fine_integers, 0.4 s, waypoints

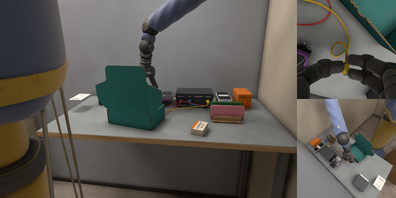R 527 -569 81, 13 7 -99, 12 99 9, 4, tips 0 -15 159, 15 10 160, -15 13 161. Base. Camera -478 -249 400, 90 -31 -31, -34 -94 -5
52716,-56934,8148,1948,30054,1248,390,0,-1493,15867,1517,993,16033,-1517,1301,16097,0,0,0

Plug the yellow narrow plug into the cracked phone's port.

48177,-63269,6540,6811,29114,1998,0,0,8,14866,1517,-157,15284,-1517,-48,15299,-4,-2,-7
